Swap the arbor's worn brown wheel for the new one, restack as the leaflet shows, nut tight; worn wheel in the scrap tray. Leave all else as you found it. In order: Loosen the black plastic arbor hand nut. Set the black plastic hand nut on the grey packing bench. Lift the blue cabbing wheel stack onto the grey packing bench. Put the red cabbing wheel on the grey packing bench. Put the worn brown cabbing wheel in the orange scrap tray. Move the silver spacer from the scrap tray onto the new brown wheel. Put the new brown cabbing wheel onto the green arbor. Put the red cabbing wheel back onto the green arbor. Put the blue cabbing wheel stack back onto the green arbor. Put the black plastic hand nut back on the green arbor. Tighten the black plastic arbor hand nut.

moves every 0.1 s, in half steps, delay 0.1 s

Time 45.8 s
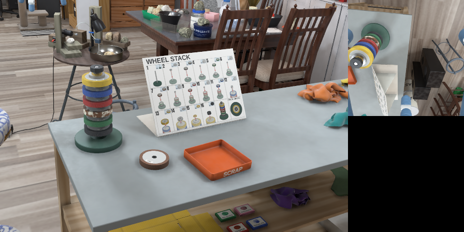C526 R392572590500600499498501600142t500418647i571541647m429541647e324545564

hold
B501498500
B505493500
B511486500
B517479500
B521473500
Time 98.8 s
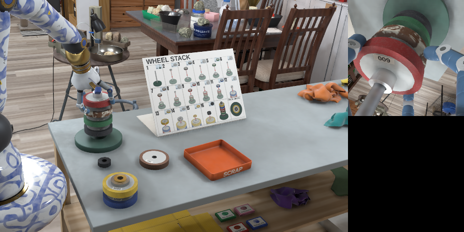C526 R440647561513594532402517491082t500435648i523513643m455533647e403546477

R499474493t500520499i507504502m516478497
R498450495497500501500t500515499i511506502m511480498
R496442495488500505500t500511500i514508502m508481499
R498448499478498511500t500510500i511506501m508485499e562504489
R504452500470498514500t500510501i509505501m508490499e604514495
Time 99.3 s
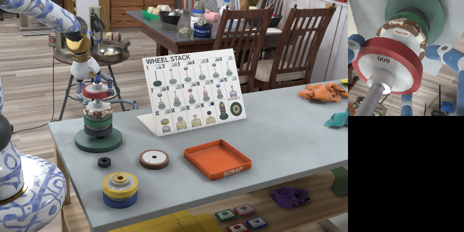C526 R440637560509597523401512489095t500434646i536521646m450531647e402546477

R504454502467500512500t500509501i507504501m507491500e607522514
R503456504466500514500t500507501m508492500e596530531
R504460505469500513500i504502500m507493500
R504460502478500509500t500506501
R500458500i502501500
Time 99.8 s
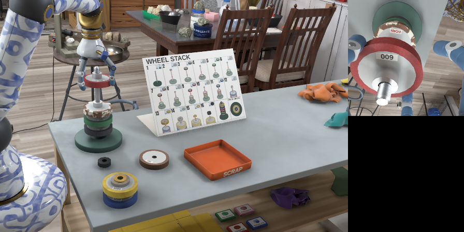C526 R441626561498600495401497488101t500435646i543525647m449533646e423553485

R499452497504500497500i502501500m506492500
R499444497512500495500
R499440497t500505500m506493500
R501446498
R502466501
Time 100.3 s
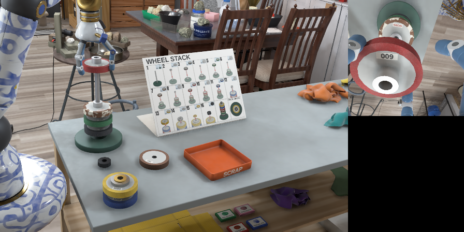C526 R441611560500600500401500488102t500434646i545526647m449532646e418550482

hold
Rt500505501i501501500
hold
hold
R498498499
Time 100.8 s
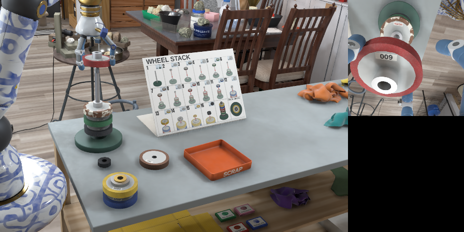C526 R441610560500600499401500488103t500434646i546526647m449532646e418550483

R508494488
R527488469503502499500
R546488449503504499500
R561496434500506500500
R567512431498508499500
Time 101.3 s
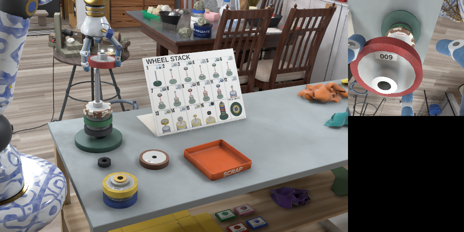C526 R450609550500600501400500491103t500434646i546527647m449532646e414548477

R569528432498510499500
R564542436500510500500
R561554441500510500500
R560560445499510497500
R559564447499508497500
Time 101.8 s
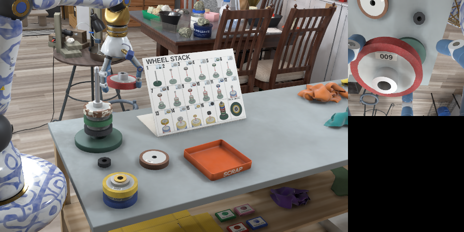C526 R467621533499600500400499500103t500434646i546527647m449532646e415549472

R556566448501508498500
R557566450501508498500
R557566450501508498500
R557568450501508498500
R557568450499510497500
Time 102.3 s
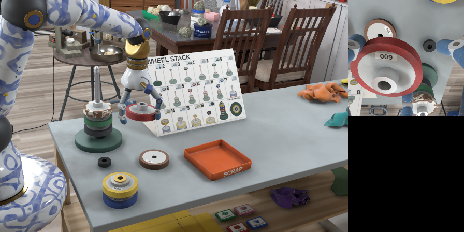C526 R483641519499600500400499507103t500434646i546527647m449532646e426553467

R556568452499510497500
R555568454501510498500
R555568454501512498500
R555570454501512498500
R554572456499510497500
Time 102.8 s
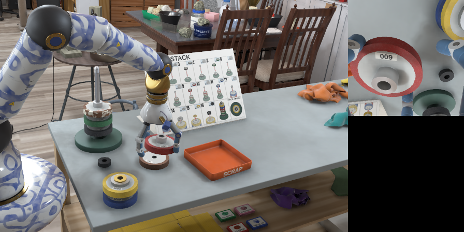C526 R498660506499600500402499517103t500434646i546527647m449532646e441562461

R550576458499508497500
R547578461499506497500
R536570469501504498500
R522554484
R510540494499502497500
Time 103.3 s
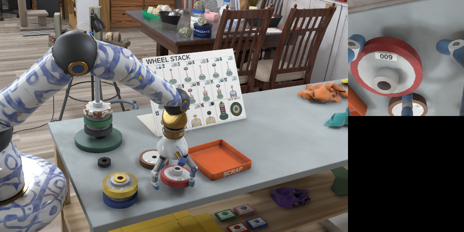C526 R508680497499600500402499522103t500434646i546527647m450532646e453573458

R503530499
R500520500t500503500m503497500
R500508500501498498500t500499500m500499500
Ri501501500m499500500
Rt500498500i502501500m498501500
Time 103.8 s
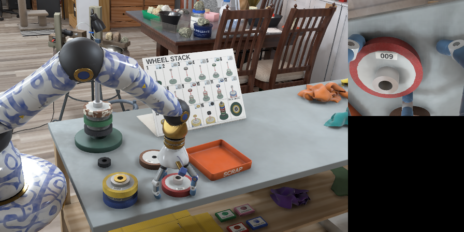C526 R509684496500600500402500522105t500432646i546527647m449533646e455575459

R499500502500502500500t500498500i503501500m498501500
Rt500497500i504502500m497501500
R500500500t500495500i513508500m493503500
Rt500492500i521512499m488504500
Rt500489500i526515497m485506500
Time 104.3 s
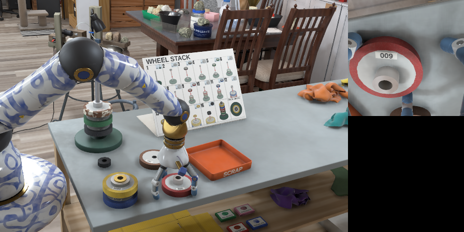C526 R509685497500600500403500523130t500424646i562536647m439537646e455575459

Ri518510497m488505500
Rt500495500i506503499m493503500
Ri498499501
Ri496498502
hold
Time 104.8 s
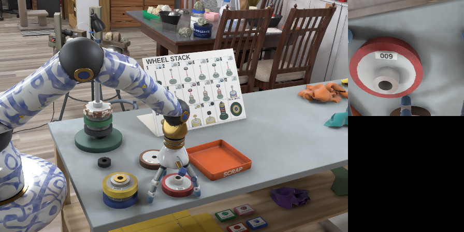C526 R509685497500600500403500523142t500417646i572542646m429541646e455575459

R500482500
R497452501501498498500
R487428507504496497500t500501500
R470416519506492496500
R454420533507488495500e441450492
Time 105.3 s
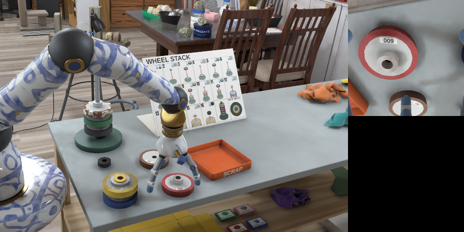C526 R506671499502600502402502520142t500418646i571541646m429541646e446567458

R440432543507488495500
R428446549506490496500
R419458553505492498500
R415466557508492497500
R413472556511488497500
